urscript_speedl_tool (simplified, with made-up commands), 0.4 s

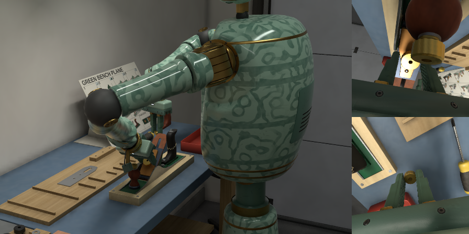R -71 632 1859, 0 100 0, -76 0 65, 20. L -94 647 1598, 33 69 64, -89 1 45, 38. Base. Camera 1616, 0 30 95, 100 0 0

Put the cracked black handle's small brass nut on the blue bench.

right: speedl(in_tool([-0.007, 0.020, 0.139, -0.01, 0.00, 1.11]), a=5)
right: rq_move(255)
left: speedl(in_tool([0.000, 0.000, -0.001, -0.01, 0.01, 1.52]), a=5)
left: rq_move(255)
set_base([0.000, 0.000, 0.000])
